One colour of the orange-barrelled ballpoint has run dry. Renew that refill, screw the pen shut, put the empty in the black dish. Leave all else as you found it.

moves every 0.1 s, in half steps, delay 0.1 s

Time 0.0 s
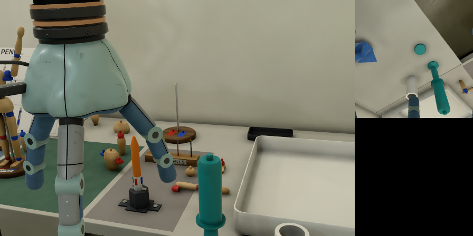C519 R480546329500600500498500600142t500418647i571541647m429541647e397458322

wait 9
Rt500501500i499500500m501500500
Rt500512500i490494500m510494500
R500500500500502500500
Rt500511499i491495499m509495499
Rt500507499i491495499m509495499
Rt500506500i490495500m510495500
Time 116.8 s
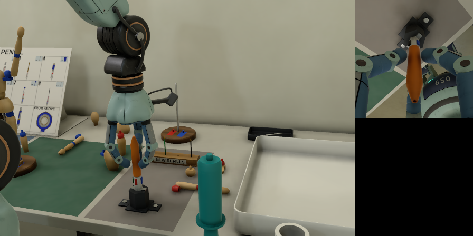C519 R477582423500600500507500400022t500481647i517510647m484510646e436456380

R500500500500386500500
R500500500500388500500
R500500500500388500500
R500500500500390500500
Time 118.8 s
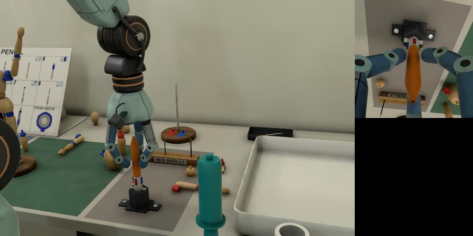C519 R477582423500600501415500553023t500481646i517510647m483510647e436456380

R500500500500388500500
R500500500499394498500i496498500m505497500
R500500500499434498500t500505500i495497500m505497500
R500500500500476500500t500499500m505497500
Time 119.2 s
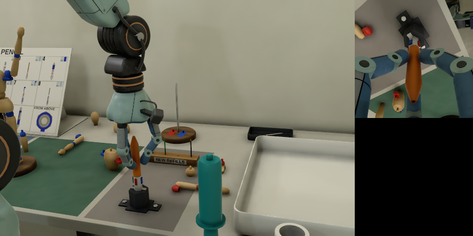C519 R477582423501600500402501479014t500485647i513508647m487507647e436456380

Rt500504498i495496497m506496497
Rt500511494i486491491m515491490
R500500500500508500500t500519490i478487484m522488483
R500500500500546500500t500519489i477487483m523487482
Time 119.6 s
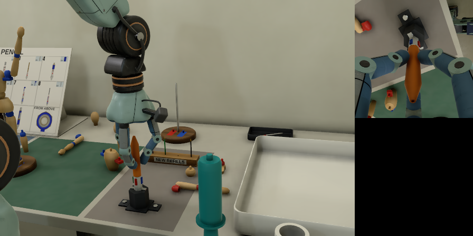C519 R477582423500600501403500475011t500485646i512507647m489506647e436456380

R500500500500586500500m522488484
R500498500500606500500m522487484
R500498500500610500500t500518490i478488484
R500498500501610502500
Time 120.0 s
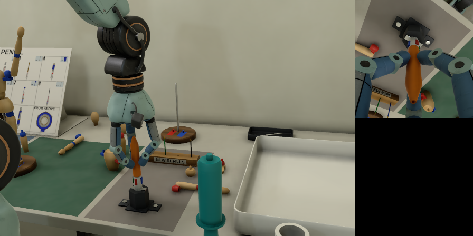C519 R477582424500600500407500537010t500486646i512506646m490506646e436456380

R500498500501608502500
R500498500500610500500
R499498498500610500500
R499498498500608500500
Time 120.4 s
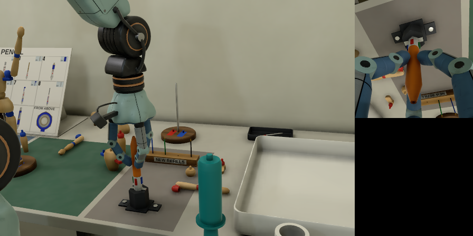C519 R477582424500600500464500593010t500486646i511507646m489506646e436456380

R499498498500608500500
R498498501500610500500
R498498501501608502500
R497498500501608502500
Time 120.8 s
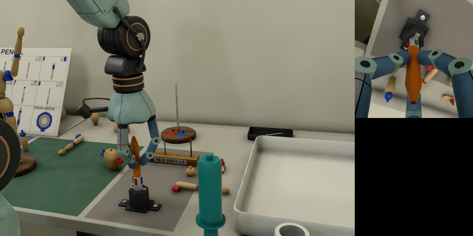C519 R477582423500600500543500590010t500486646i511507646m489506646e436456380

R497498500500610500500
R498498501500610500500
R498498501500608500500
R498498501502608499500
